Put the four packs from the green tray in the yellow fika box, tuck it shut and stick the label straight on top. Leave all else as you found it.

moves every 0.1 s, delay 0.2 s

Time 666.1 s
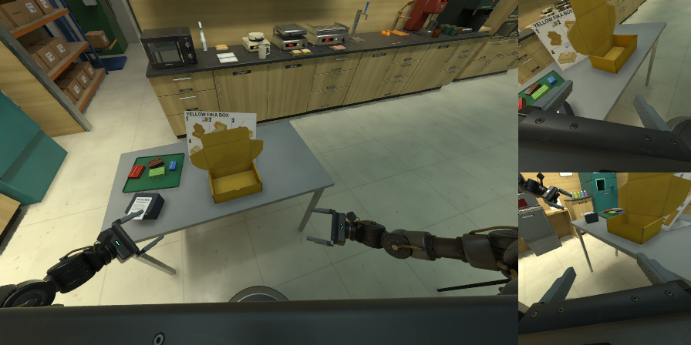C550 R550667321408526530529491595110e641595272 L402652315546541578566543438110e342573234

hold
R505490504499499498500
R513474511499496496500
R520460516498495494500
R522455518498494493500
R522455518498493493500
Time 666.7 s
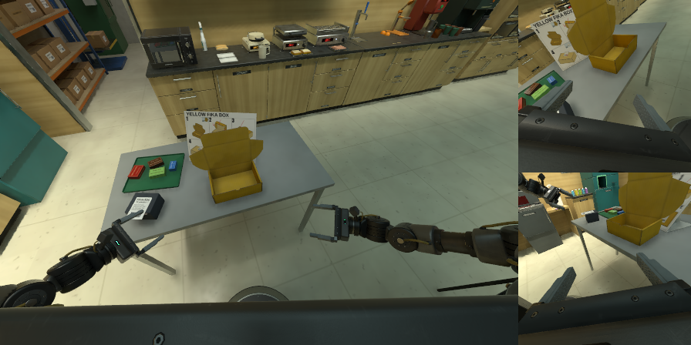C550 R553660323408529527526491596110e643590273 L402652315546541578566543438110e342573234

R522455518498493493500
R523454519498493493500
R522455518498494493500
R523455519498494493500
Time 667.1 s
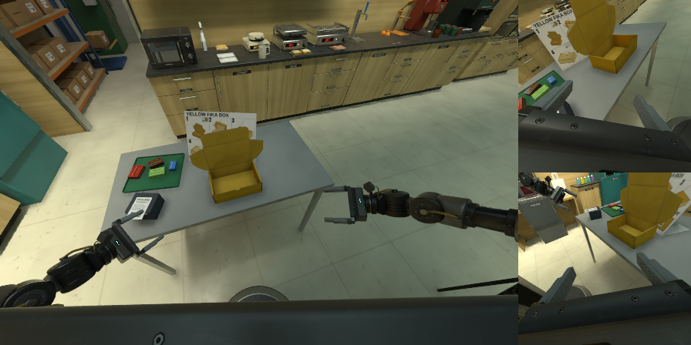C550 R562642330410539519517491598110e649574273 L402652315546541578566543438110e342573234

R523455519497493493500
R523454519497493493500
R521455519498493493500
R520459517498494494500
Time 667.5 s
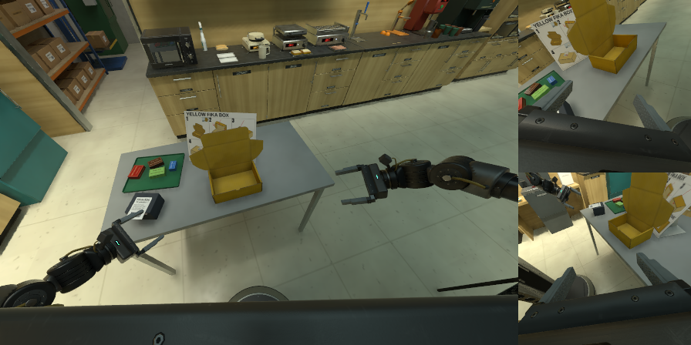C550 R571624338413548509507494600110e651562273 L402652315546541578566543438110e342573234

R517466514498495495500e494476515
R511477510499497496500
R504489505
hold
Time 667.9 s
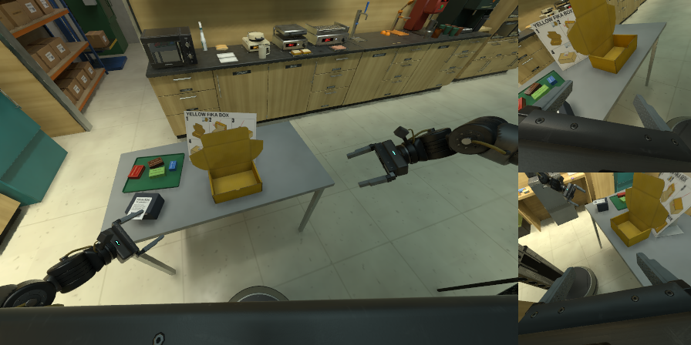C551 R579609344417555502500496600110e650553278 L402652315546541578566543438110e342573234

R500500500
hold
hold
hold
B501500502
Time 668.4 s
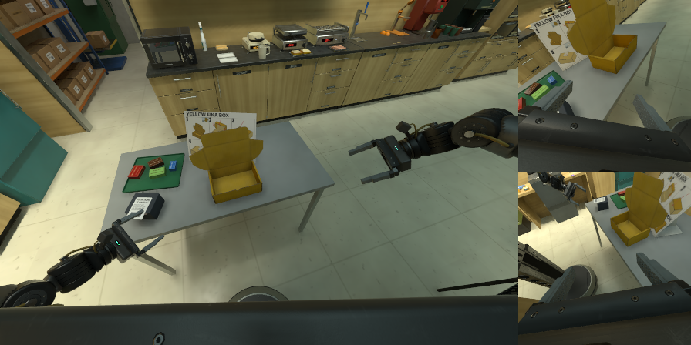C550 R580607345417556502499496600110e649551279 L402652315546541578566543438110e342573234

B503500508
B505500516
B507500524
B510500532
R498500501 L499500500 B513500539
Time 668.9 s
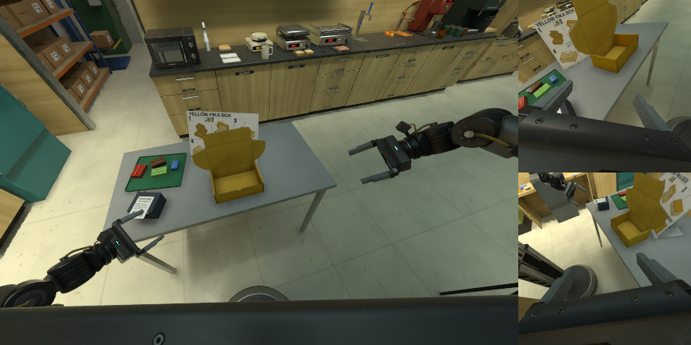C550 R580607345417556502499496600110e649551280 L401652315546541578566543438110e342573234

B516501546
L499500500 B518501554
R499500501 L499501500 B519501560
R499500501 B521501564
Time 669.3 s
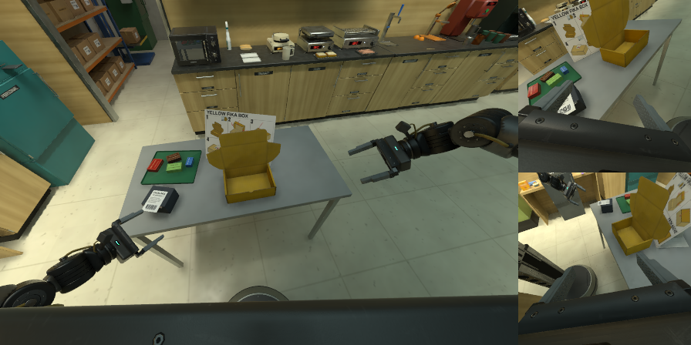C550 R579607345417556502499496600110e649551280 L401652315546541578566543438110e342573234

R499500500500499500500 B523501569
R499500500 L499500499 B525502574
R499500501 B526502580
B527502582
